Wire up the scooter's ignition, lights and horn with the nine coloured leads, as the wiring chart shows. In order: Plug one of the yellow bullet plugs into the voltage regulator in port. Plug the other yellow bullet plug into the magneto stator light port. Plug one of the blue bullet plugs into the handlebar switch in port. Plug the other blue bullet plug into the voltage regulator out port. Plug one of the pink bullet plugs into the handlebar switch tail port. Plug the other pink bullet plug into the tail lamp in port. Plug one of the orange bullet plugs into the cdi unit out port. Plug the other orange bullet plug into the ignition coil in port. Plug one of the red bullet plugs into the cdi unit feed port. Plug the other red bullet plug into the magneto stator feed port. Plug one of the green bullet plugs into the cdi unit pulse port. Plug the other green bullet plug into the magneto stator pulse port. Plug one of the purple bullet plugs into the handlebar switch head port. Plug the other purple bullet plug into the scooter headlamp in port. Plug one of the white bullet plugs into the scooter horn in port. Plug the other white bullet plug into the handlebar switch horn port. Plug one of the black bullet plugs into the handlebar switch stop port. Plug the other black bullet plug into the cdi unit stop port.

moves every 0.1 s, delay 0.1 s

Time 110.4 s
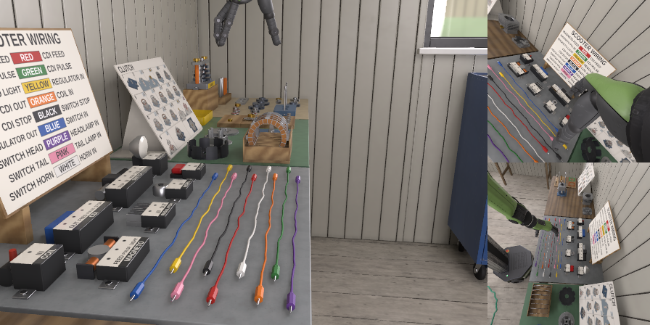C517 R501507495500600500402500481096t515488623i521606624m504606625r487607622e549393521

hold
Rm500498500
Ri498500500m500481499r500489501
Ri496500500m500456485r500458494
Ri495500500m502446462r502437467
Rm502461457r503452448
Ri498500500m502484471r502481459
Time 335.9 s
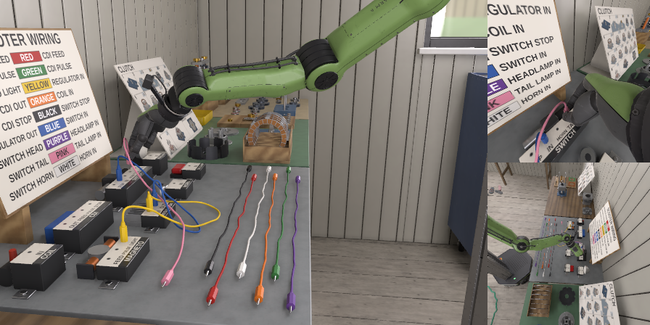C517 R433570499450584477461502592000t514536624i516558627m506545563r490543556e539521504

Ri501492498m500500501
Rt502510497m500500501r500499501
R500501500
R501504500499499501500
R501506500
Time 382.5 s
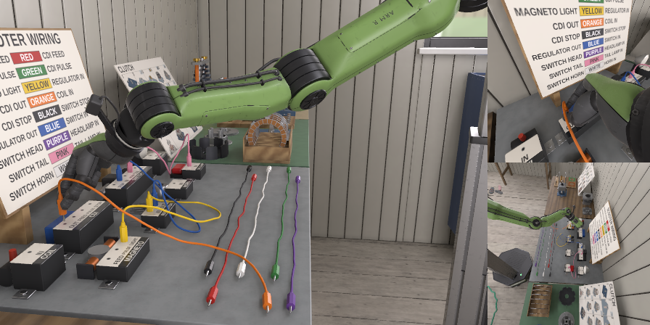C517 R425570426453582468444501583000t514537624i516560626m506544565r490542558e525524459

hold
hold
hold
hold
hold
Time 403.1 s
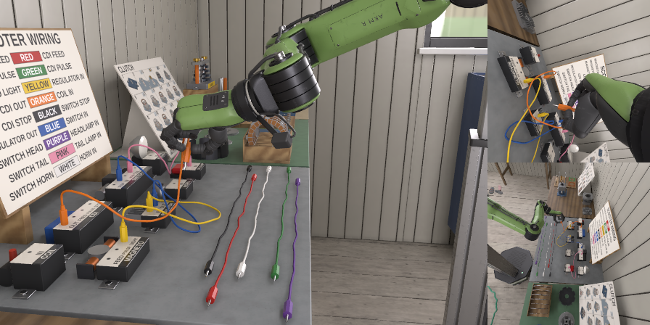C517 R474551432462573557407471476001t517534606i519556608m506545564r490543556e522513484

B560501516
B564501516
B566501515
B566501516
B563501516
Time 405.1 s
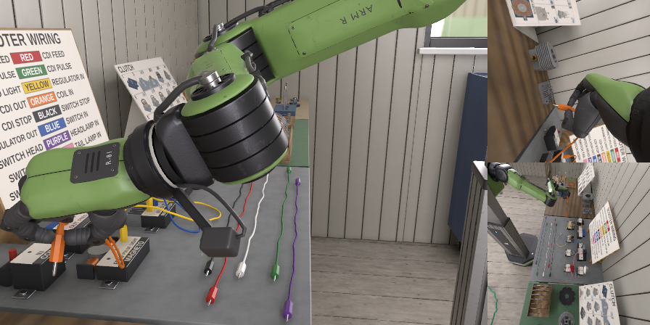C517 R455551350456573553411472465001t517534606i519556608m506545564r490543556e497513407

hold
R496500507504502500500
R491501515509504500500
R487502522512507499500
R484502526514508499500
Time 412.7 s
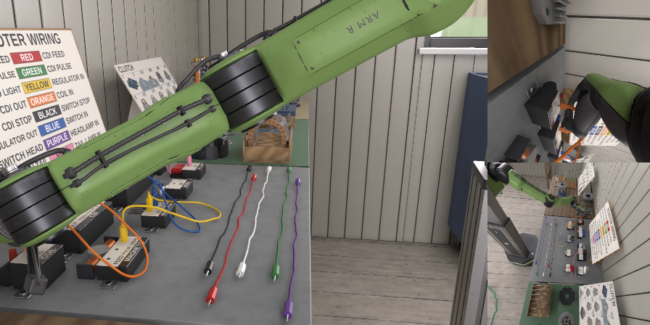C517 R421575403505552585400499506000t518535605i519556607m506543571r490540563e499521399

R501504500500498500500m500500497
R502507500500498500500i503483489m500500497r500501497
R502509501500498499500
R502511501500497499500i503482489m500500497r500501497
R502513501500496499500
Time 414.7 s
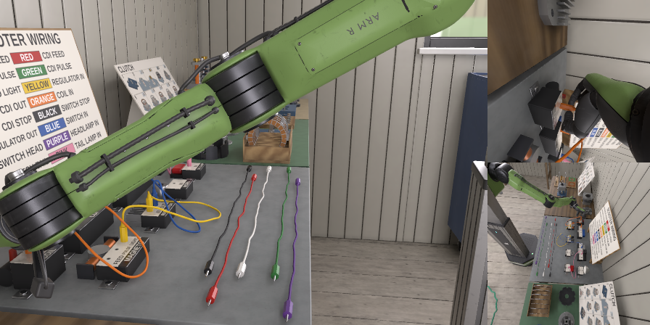C517 R421576402503551586400499504007t516531606i518561607m506544563r490542557e500522400

R500500498m500500506r500499505
R500497492499499499500t501500500m500499507r500498506
R499492485m500500506r500499506
R499482480m500500505
R500474480500500501500t500500501m500500502r500500502
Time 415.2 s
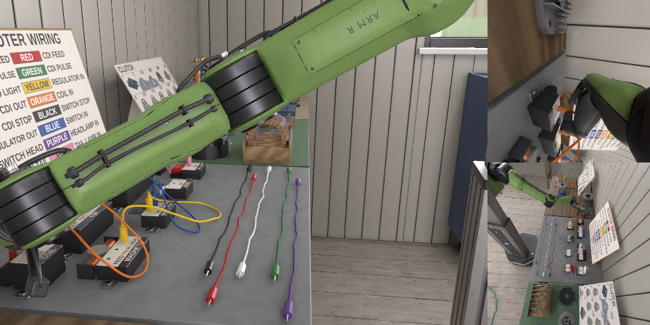C517 R421574398503552585400501503008t517530606i518563608m506543571r490540564e499522399

R503468484503498504500m500500502r500500501
R508467490506496507500r500500501
R515473493508492509500
R522481494509489508500
R527487496510488506500
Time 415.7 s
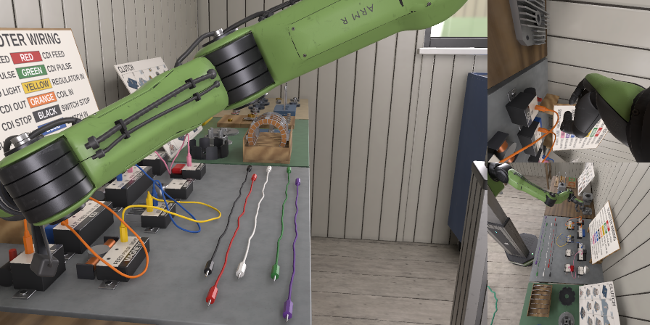C517 R424559391489544589401490493008t517530607i518563608m506543574r490540566e497515404

R530490499511489505500
R530494501510490503500
R528496502509491502500
R524497502507493501500
R520498502506494500500
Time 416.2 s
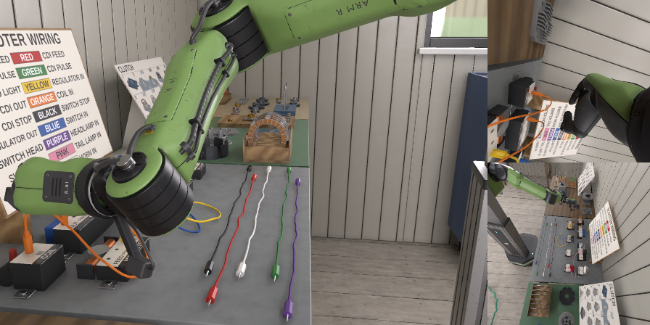C517 R439554391468527591405485471008t517530607i518563608m506543574r490540566e495503413

R512499502
hold
hold
R500500500500500500500
hold
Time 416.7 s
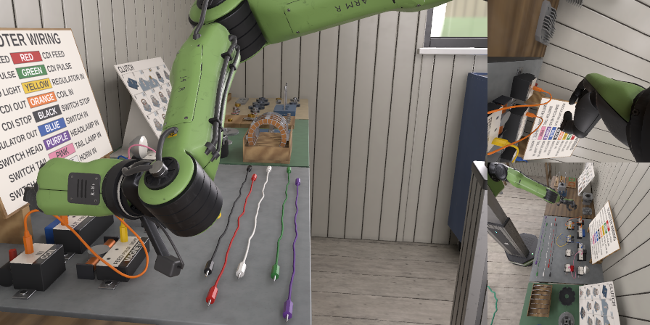C517 R443554392464523591407487467008t517530607i518563608m506543574r490540566e495500414

hold
Ri500500501
Rt500497504i499504506
Rt500486514i497517515
Rt500473517i497532515
Rt500465511i499534507
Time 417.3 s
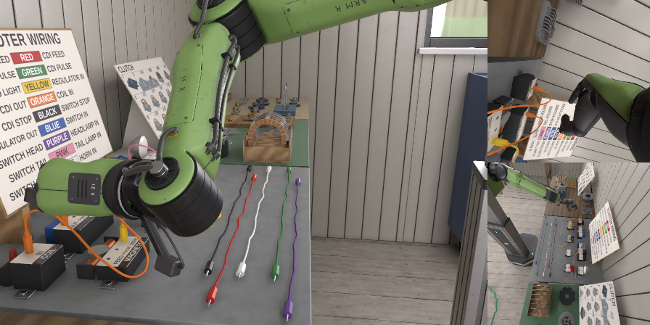C517 R443554392464523590407487466024t518521617i515576621m506543574r490540566e494500414

Rt499473502
R500500500t498485498i501509499
hold
hold
hold
B499500499
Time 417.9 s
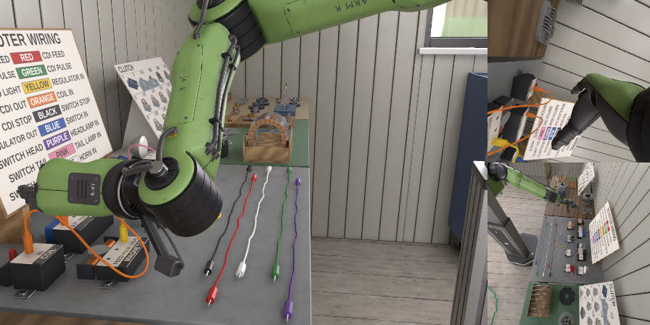C517 R442554392464523590407487466072t515488623i515606624m506543574r490540566e494500414

B493500493
B481500480
B467501465
R502499506 B454502451
R502500506 B445503442
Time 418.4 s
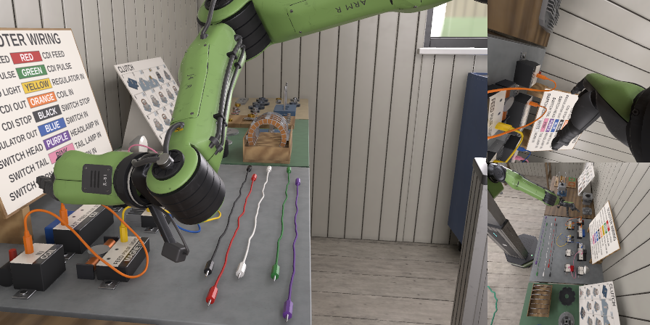C517 R445554406469523592405487471072t515488623i515606624m506543574r490540566e498500427

B440504438
R501499500 B438504437
B439504440
B445503445
B453502453
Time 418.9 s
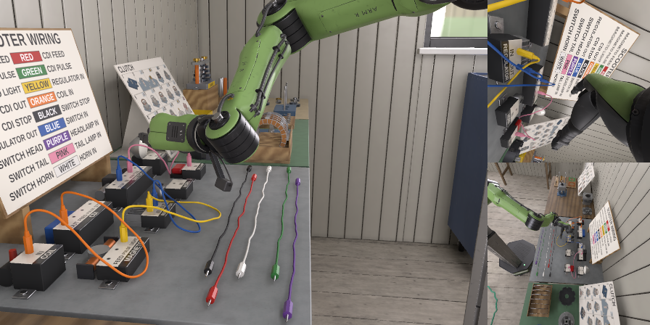C517 R466554476490523597401487493072t515488623i515606624m506543574r490540566e522500482

B464502464
B478501477
B491501492
R498499495
R498499496
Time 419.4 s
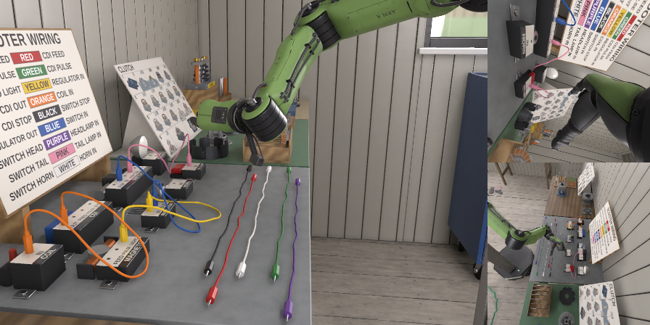C517 R483554509501523597401486505072t515488623i515605624m506543574r490540566e539500508

hold
hold
R501500501
hold
hold
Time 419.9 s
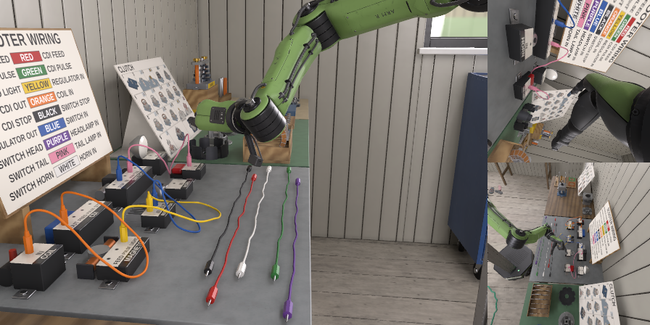C517 R482554507501523597401487505072t515488623i515605624m506543574r490540566e538500508

hold
hold
R510505502500498501500t500510501i500496501 B500500500
R521511503499497502500t500517502i500489502
R530516505497496503500t500515501i500486501
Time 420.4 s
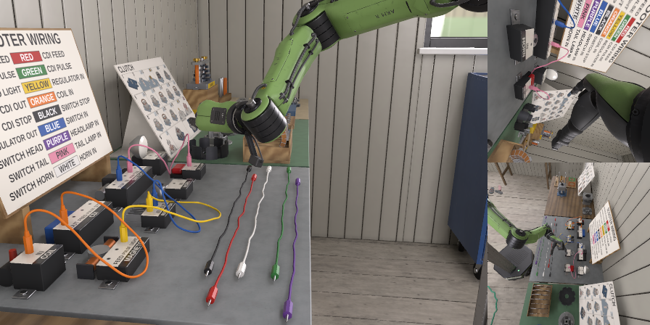C517 R483555507500523597401486504068t516490624i515604624m506543574r490540566e539499508

R533520507494497503500t500512500i500487500
R531525508491499502500t500511500i500489500
R527529507489501500500t500513500i500488500
R520530506488502498500t500512500i500488500
R514529505489502498500t500509500i500488500
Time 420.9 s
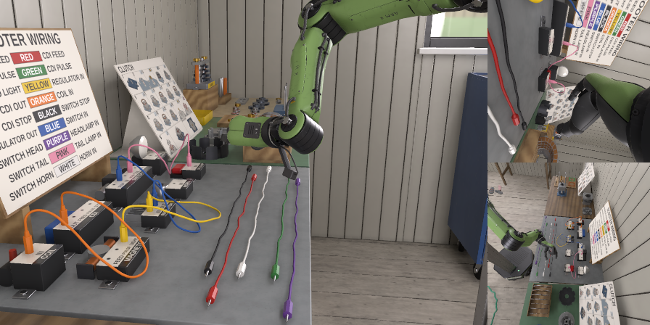C517 R499567511495535594402483501035t516513625i515583626m506543574r490540566e543498513

R509525504491502498500t500509500i500488500
R506520503492501498500t500509500i500489500
R503512501t500503500i500494500
Rt500504500i500497500
Rt500504499i500495499
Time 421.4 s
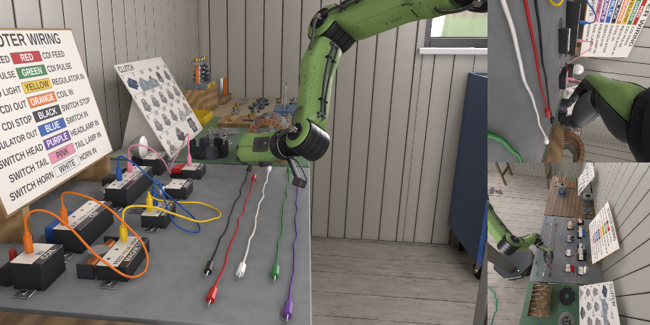C517 R504579513499549587401487506012t516527625i515565626m506543574r490540566e548502516

Rt501513496i502487496m500500498r500500498
R501501500t500501500i499500500m500500501r500500501
R501506503498501499500t499498501i499505501r500500501
R501512506497501498500r500500501
R501515507496501497500
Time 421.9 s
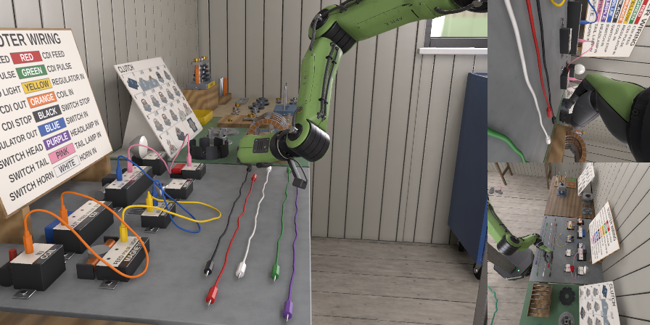C517 R504580513500550587401488507005t516532624i515561625m507543574r490540566e549503516

R501516506496501497500t500499500
R500514504496501498500
R501510502497500498500
R504506500
R507503499499499499500
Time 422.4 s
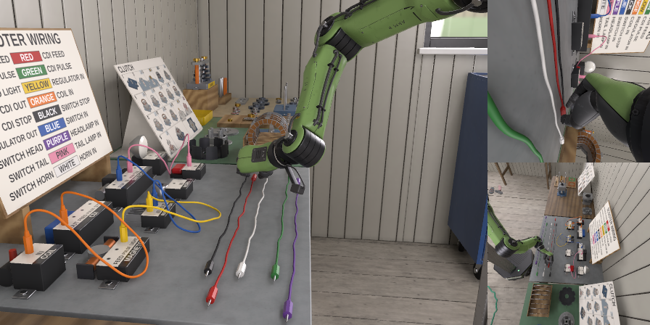C517 R504588516503555583401493509008t515530624i515563625m507543575r490540566e552507517

R506501499
R503500499500500500500
R499502499500501500500
R498504500499502500500
hold
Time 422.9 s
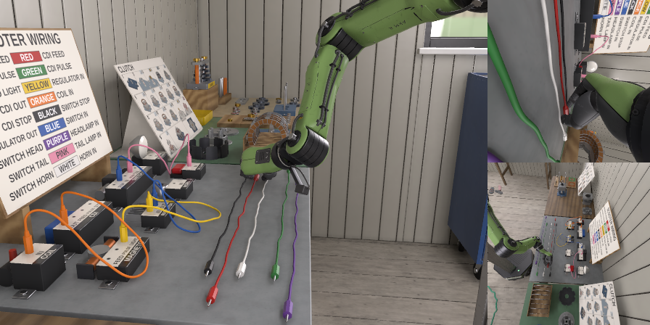C517 R506589516504556583401494509008t515530624i515563625m507543575r490540566e553507517

R500502501
hold
Rt503505500i500496500
hold
Ri501495500
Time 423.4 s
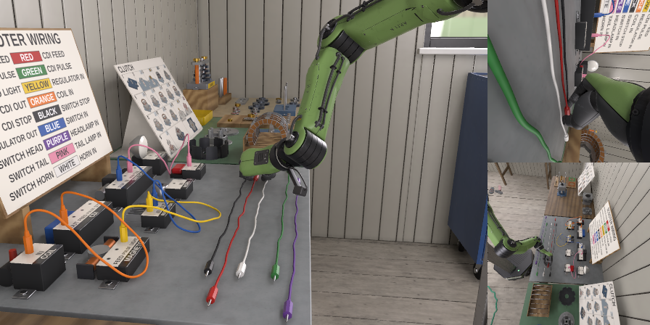C517 R506589515505557582401494510008t512530624i515563625m507543575r490540566e554508517

Rt503505500i501494500
Ri501494500
Rt502504500i501492499
R500502501t502501500i501492499
Rt502505498i501491497m500500499r500500499
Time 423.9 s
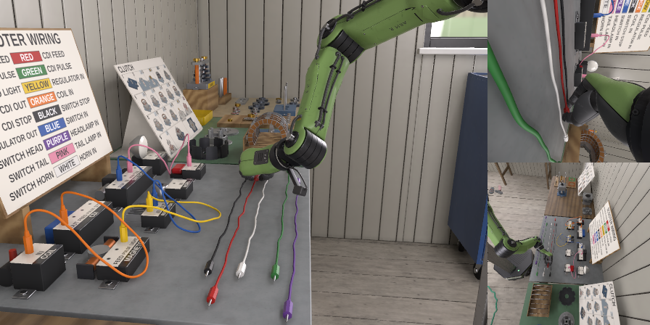C517 R506589515505557582401494510001t513535624i515560627m506543575r490540566e553508517

Rt503511496i503486495m500500497r500500497
Rt503515495i503483493
R501500500500500500500m500500497r500500497
R501496500501500500500m500500497r500500497
R501491500503499501500m500500497r500500497
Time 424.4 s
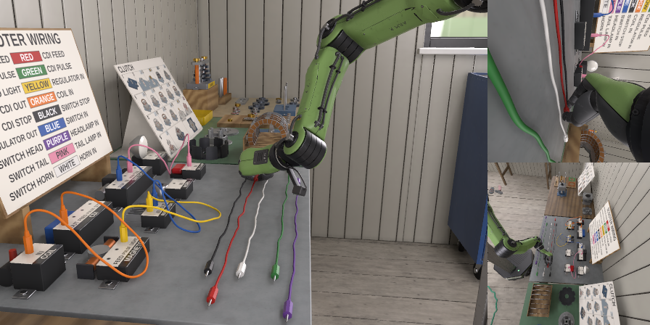C517 R506589516505556582401493510000t514536624i516558626m507544572r490540563e553508517

R501485500504499503500t502510497i502489496m500500497r500500497
R501480499505498504500t501506499i501493498m500500497r500501497
R501475499507498505500t501507498m500500497
R501478499507499504500m500500497r500501499
R500489500t501509497m500501498r500501499
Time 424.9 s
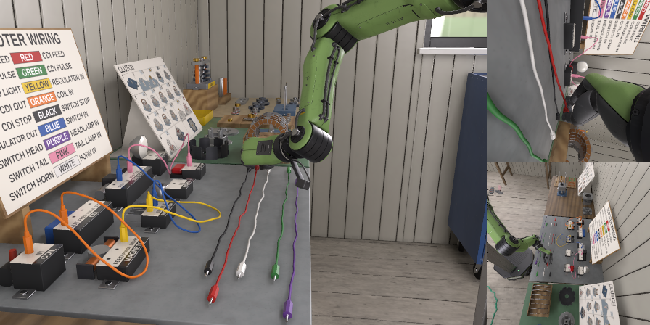C517 R506580516499550587401487506001t514535625i516558626m507544567r490541558e549501516

R500497500501500501500t501508498
Rt501507498
hold
hold
R494491492502500502500
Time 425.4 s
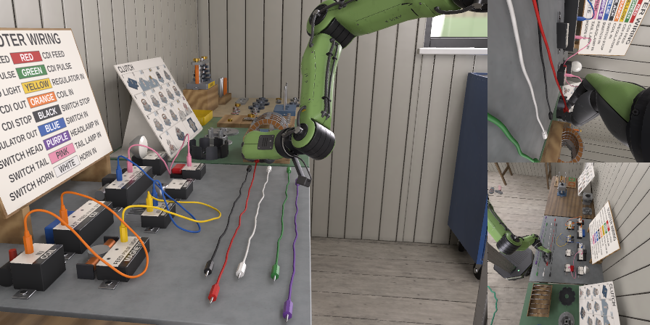C517 R506577516498547588401485506001t514535624i516558626m507545565r490542557e547500516

R488481483503499504500
R482474475503498505500
R477471471502498506500
R471471469500498507500
R468473469497498508500
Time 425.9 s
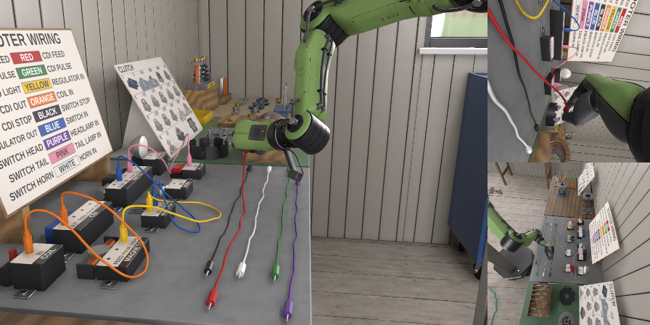C517 R499567506493544590403477503001t514535624i516558626m507545565r490542557e543499512

R465476470493499509500
R464478470489500510500t501509497i502491497
R465482472486500511500
R468486474485500510500t501510497i502490497m500500499
R470489476484500509500t501511497i501489497r500501499
